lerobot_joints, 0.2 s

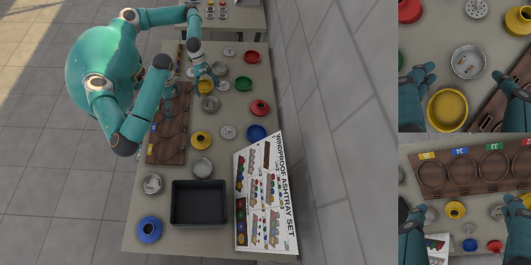R joints 103 79 -40 124 116 -111 -15, 378 -224 226, 0 0 -100, 0 100 0, 126, tips 0 -75 146, 12 74 147, -12 74 147. L joints 101 51 -63 113 -110 71 -52, 518 -18 101, 35 -39 -85, -74 -67 0, 99, tips 0 57 147, 12 -58 148, -12 -58 148. Torso joints 400. Base. Camera 575 -757 992, -7 47 -88, 99 12 -1
{"right_j1.pos": 103.2, "right_j2.pos": 79.5, "right_j3.pos": -40.5, "right_j4.pos": 123.6, "right_j5.pos": 115.6, "right_j6.pos": -110.6, "right_j7.pos": -14.8, "right_grip.pos": 100, "right_thumb_x.pos": 0.0, "right_thumb_y.pos": -74.9, "right_thumb_z.pos": 145.6, "right_index_x.pos": 11.5, "right_index_y.pos": 73.6, "right_index_z.pos": 146.7, "right_middle_x.pos": -11.5, "right_middle_y.pos": 73.6, "right_middle_z.pos": 146.7, "left_j1.pos": 100.9, "left_j2.pos": 50.7, "left_j3.pos": -63.1, "left_j4.pos": 113.3, "left_j5.pos": -109.5, "left_j6.pos": 71.2, "left_j7.pos": -51.6, "left_grip.pos": 78, "left_thumb_x.pos": 0.0, "left_thumb_y.pos": 57.5, "left_thumb_z.pos": 147.1, "left_index_x.pos": 11.5, "left_index_y.pos": -58.2, "left_index_z.pos": 147.8, "left_middle_x.pos": -11.5, "left_middle_y.pos": -58.2, "left_middle_z.pos": 147.8, "t1.pos": 400.4, "forward.pos": 0.0, "left.pos": 0.0, "turn_left.pos": 0.0}

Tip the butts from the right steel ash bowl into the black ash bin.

{"right_j1.pos": 103.3, "right_j2.pos": 79.5, "right_j3.pos": -40.4, "right_j4.pos": 123.6, "right_j5.pos": 115.7, "right_j6.pos": -110.6, "right_j7.pos": -14.8, "right_grip.pos": 100, "right_thumb_x.pos": 0.0, "right_thumb_y.pos": -74.9, "right_thumb_z.pos": 145.6, "right_index_x.pos": 11.5, "right_index_y.pos": 73.6, "right_index_z.pos": 146.8, "right_middle_x.pos": -11.5, "right_middle_y.pos": 73.6, "right_middle_z.pos": 146.8, "left_j1.pos": 96.7, "left_j2.pos": 48.3, "left_j3.pos": -63.9, "left_j4.pos": 110.6, "left_j5.pos": -113.9, "left_j6.pos": 62.5, "left_j7.pos": -59.2, "left_grip.pos": 83, "left_thumb_x.pos": 0.0, "left_thumb_y.pos": 64.5, "left_thumb_z.pos": 146.1, "left_index_x.pos": 11.5, "left_index_y.pos": -63.2, "left_index_z.pos": 146.8, "left_middle_x.pos": -11.5, "left_middle_y.pos": -63.2, "left_middle_z.pos": 146.8, "t1.pos": 400.4, "forward.pos": 0.0, "left.pos": 0.0, "turn_left.pos": 0.0}
